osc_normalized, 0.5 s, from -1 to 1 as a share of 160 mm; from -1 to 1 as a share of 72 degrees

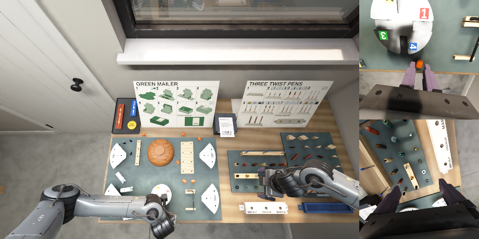R 220 -359 1029, 0 0 -100, -99 17 0, 94. L 78 60 908, 0 0 -100, -14 -99 0, 22. Base. Head 0 69. Camera 216 0 1812, 36 0 -93, 0 -100 0

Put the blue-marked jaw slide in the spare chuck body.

[0.000, 0.000, 0.000, 0.000, 0.000, 0.000, -1.00, 0.001, -0.007, -0.157, 0.000, 0.007, 0.000, 0.54, 0.000, 0.000, 0.000, 0.000, 0.000]
